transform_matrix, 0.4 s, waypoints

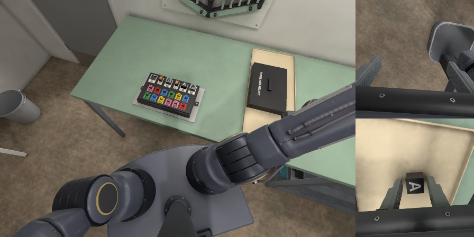R 143 -535 30, 0 0 -100, -95 31 0, 41. L 170 460 357, 0 0 -100, 10 -99 0, 110. Base. Head -15 66. Camera 28 -16 745, 39 -10 -91, -26 -97 0
right matrix: -0.305 -0.952 0.005 0.143 -0.952 0.305 -0.002 -0.535 0.000 -0.005 -1.000 0.030; gripper: 0.041
left matrix: 0.995 0.101 0.002 0.170 0.101 -0.995 0.002 0.460 0.002 -0.002 -1.000 0.357; gripper: 0.110
base: 0.000 0.000 0.000
head: -0.260 1.153

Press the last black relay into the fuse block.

right matrix: -0.309 -0.951 0.004 0.142 -0.951 0.309 -0.001 -0.534 0.000 -0.005 -1.000 0.030; gripper: 0.001
left matrix: 0.995 0.101 0.001 0.170 0.101 -0.995 0.002 0.460 0.001 -0.002 -1.000 0.357
